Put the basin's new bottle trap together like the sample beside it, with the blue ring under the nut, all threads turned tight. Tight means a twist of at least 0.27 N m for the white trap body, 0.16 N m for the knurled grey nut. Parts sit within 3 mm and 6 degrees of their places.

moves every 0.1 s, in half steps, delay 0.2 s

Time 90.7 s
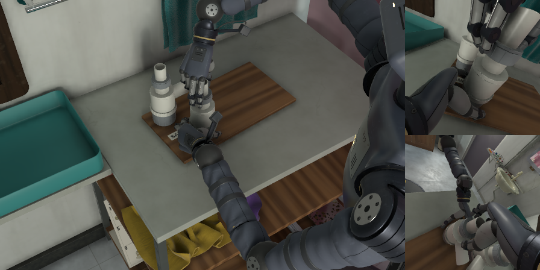C548 R502747514500600500463500407068t515505625i524588626m507588626r490541566l478539559e581681557 L501782514538557573589500454086t515504624i524403626m506403625r490459564l478460557e535762393

R500430500 Ll501501501
R500428500 L499498496
R501436497 L493496488
R499450498 L487494475
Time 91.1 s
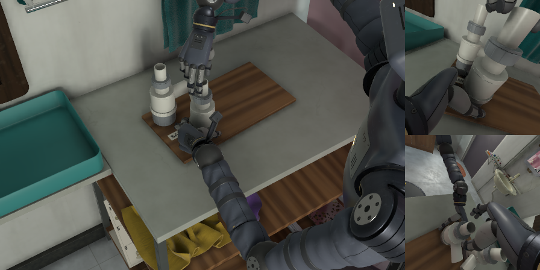C548 R502736514500600500464500407068t515505625i524588626m507588626r490541566l478539559e583677557 L501782514538557573589500454086t515504625i524403626m506403625r490460566l478460559e535762393

R500466500 L481490458
R500482500 L471486444
R500492500 L465484434
L465482432
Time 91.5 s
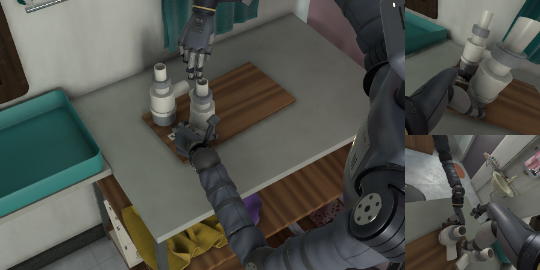C548 R502724514500600500464500407068t515505625i524588626m507588626r490541566l478539559e584673556 L498781508537557573589500454085t515503625i524403626m506403625r490460566l479461559e533762388

L469484437
L475488449
L483492466
R500500500 L491496482
